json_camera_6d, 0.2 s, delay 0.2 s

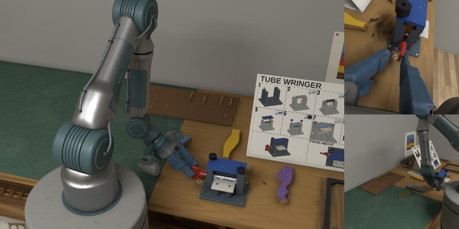R 62 196 1670, 69 67 28, -28 60 -75, 30. Base. Camera 1238, -3 -79 -62
{"arm": {"position": [0.062, 0.196, 1.670], "rotation": [0.667, -0.439, -0.602, -0.279, 0.602, -0.748], "gripper": 0.030}, "base": [0.000, 0.000, 0.000]}

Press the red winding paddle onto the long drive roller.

{"arm": {"position": [0.029, 0.164, 1.656], "rotation": [0.668, -0.440, -0.600, -0.277, 0.601, -0.749], "gripper": 0.069}, "base": [0.000, 0.000, 0.000]}
